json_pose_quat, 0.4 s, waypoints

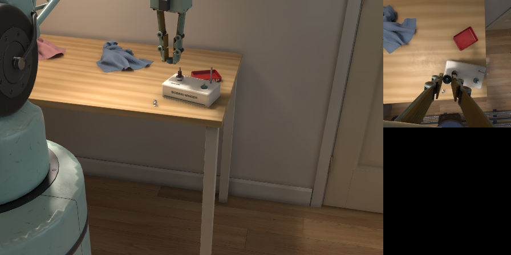R 1066 -38 145, 0 0 -100, -22 -97 0, 28. Camera -498 -382 768, 86 15 -49, 18 -98 3
{"arm": {"position": [1.066, -0.038, 0.145], "rotation": [0.001, -0.994, 0.112, -0.002], "gripper": 0.028}}

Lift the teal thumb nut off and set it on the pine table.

{"arm": {"position": [1.066, 0.037, 0.101], "rotation": [0.002, -0.997, 0.078, -0.004], "gripper": 0.018}}
